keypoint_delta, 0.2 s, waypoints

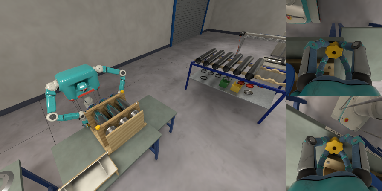R -801 1293 973, 0 100 0, 88 0 47, 39, tips 0 -26 122, 27 0 122, 0 27 122, -26 0 122. L -378 1293 1372, 0 100 0, 3 0 100, 38, tips 0 25 122, 26 0 122, 0 -26 122, -26 0 122. Base. Camera 1464, -3 64 77, 100 4 0

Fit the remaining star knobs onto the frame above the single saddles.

R490471500513501506487501493t500524487i466500480m500466480r533500480 L501472511501501485502501514t500475486i466500479m500535478r535500479 B500500500
